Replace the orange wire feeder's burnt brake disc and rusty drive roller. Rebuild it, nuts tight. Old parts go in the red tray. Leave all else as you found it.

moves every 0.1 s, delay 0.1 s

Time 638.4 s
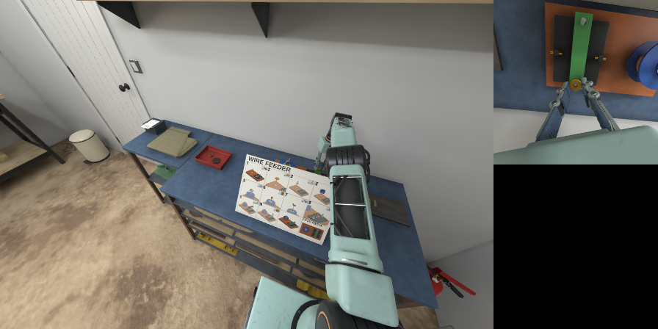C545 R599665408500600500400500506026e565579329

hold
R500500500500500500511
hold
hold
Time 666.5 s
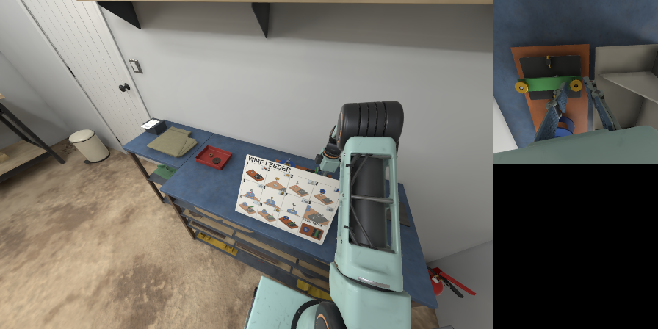C545 R587665380498600497504497400037e558544318

R500500500501445501500
R500500500501445502500
R501500500501447502500
R500500500501445502500
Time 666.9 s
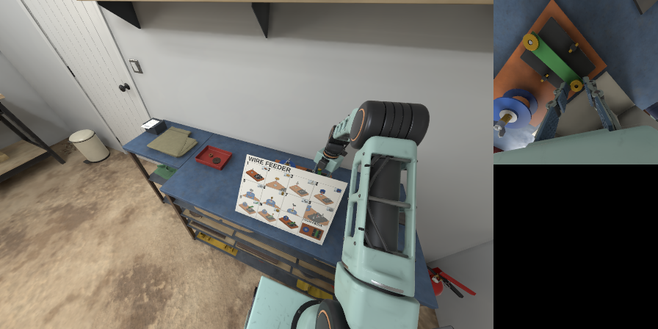C545 R587665380498600496569499428037e563543316

R500500500501446502500
R500500500501446502500
R500500500501446502500
R500500500502445502500
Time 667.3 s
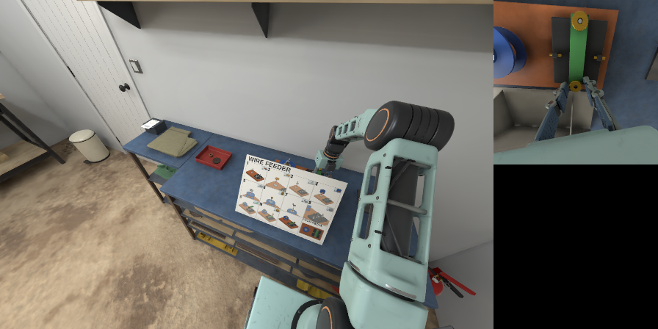C545 R587665380498600496599503513037e572544313

R501500500502445502500
R501500500501444501500
R500501500501445501500
R500501500501446501500
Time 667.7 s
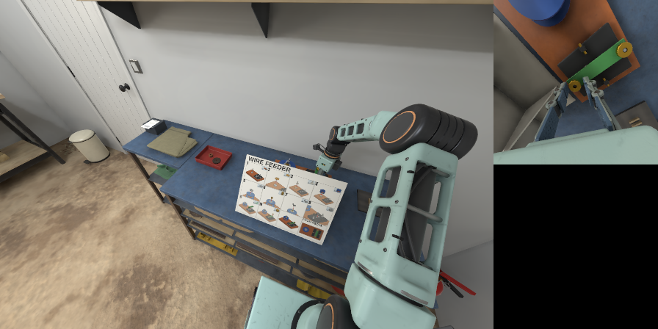C545 R587665380498600497556504583037e579545310

R500500500501446502500
R500500500501446502500
R500500499501445502500
R500500500501445501500
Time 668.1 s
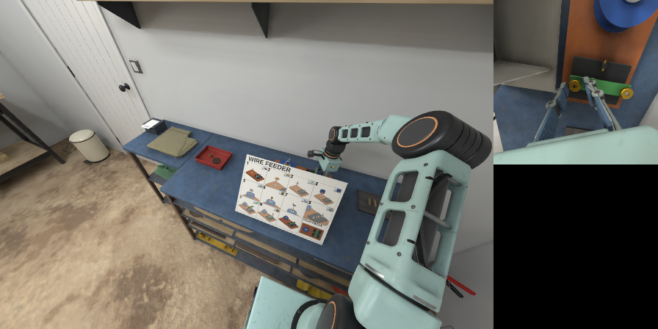C545 R587665380498600497477503597037e586548308

R500500500501448501500
R500500500501460501500
R500500500501473501500
R500500500500487501500
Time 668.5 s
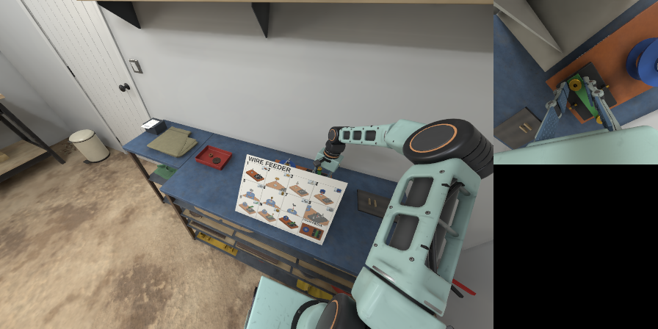C545 R587664380498600497420501560037e590550306

hold
R500500500
hold
R500500500500501500463
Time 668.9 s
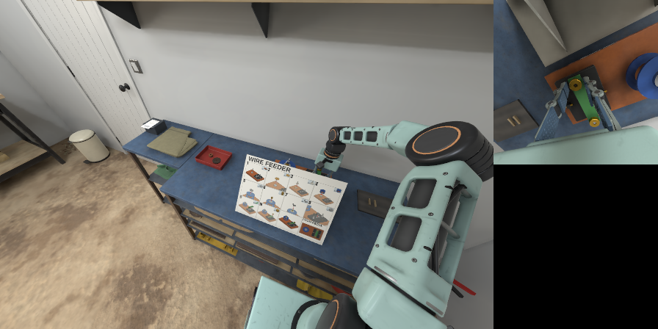C545 R587665380498600496416500554037e590551306

hold
hold
hold
hold
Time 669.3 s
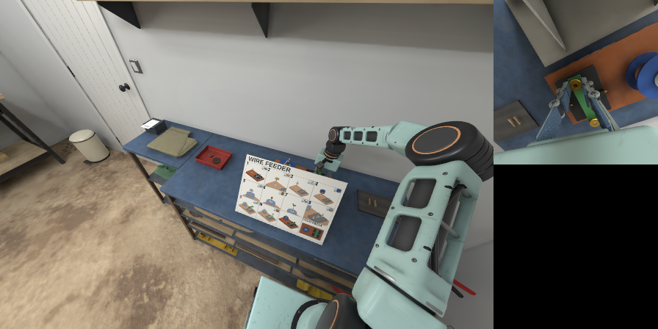C545 R587665380498600496416500555026e590551306

hold
R500500500500501500500
R500500500500509500500
R500500500500519499500
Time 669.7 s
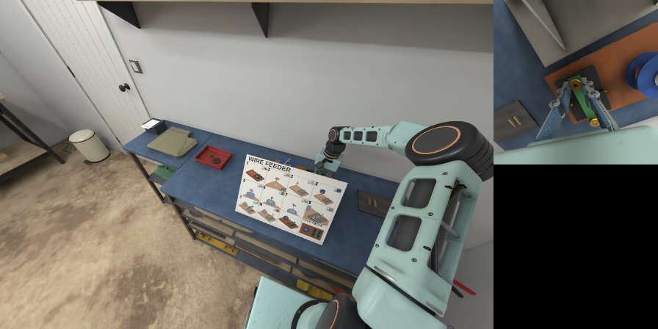C545 R587665380498600497420500559026e590551306

R500500500499534499500
R500500500499548499500e490494503
R499500500499553498500
R499500501498554498500
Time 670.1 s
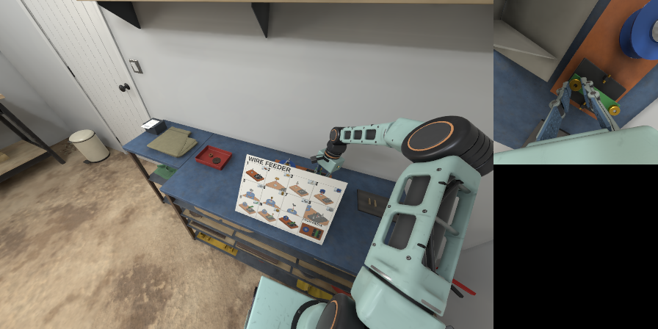C545 R587664380497600498462501593026e587548307

R499500501497555498500
R499500501497555498500
R499500502498554498500
R499500502498555498500
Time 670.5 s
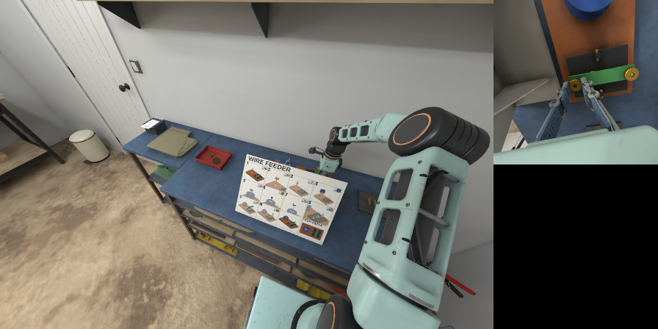C545 R587665380498600497553503585026e579545310

R499500502498555499500
R499500502499555499500
R499500503499554499500
R499500503499555498500
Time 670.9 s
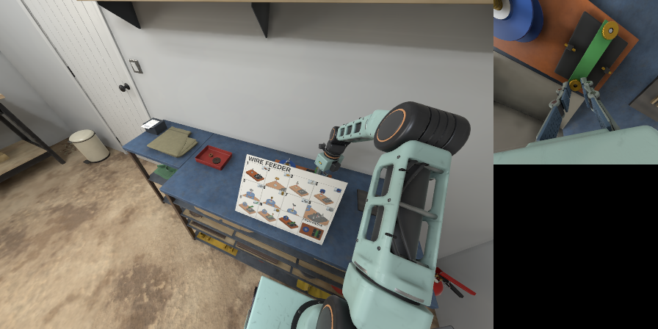C545 R587665380497600497598503518026e572543313

R500500503499555498500
R500500503499555498500
R500500503499555498500
R500500503499555498500
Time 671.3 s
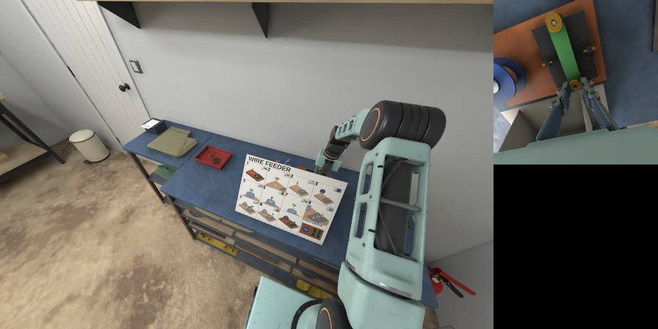C545 R587665380497600496585501447026e567543315

R500500503499554497500
R500500502498555497500
R500500502498556497500
R500500502498554498500
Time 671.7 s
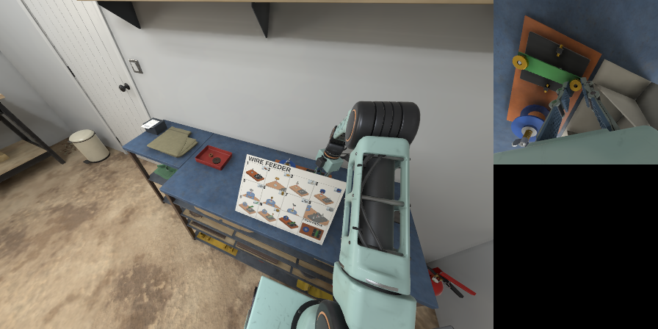C545 R587665380497600497508497400026e558544318

R500500502498554498500
R500500501498554498500
R500500501498556498500
R500500501498555498500
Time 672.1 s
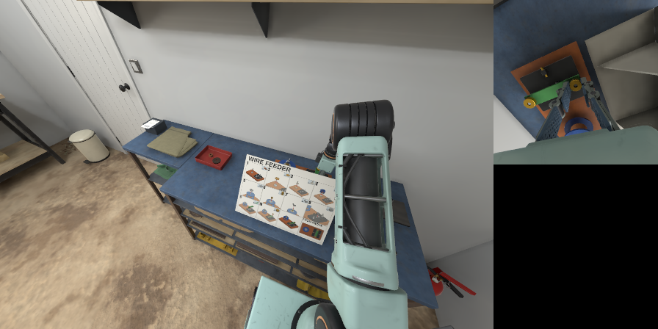C545 R587665380497600498431496428026e551545320

R500500501498554498500
R500500501498552498500
R499500500498541499500
R499500500499526499500
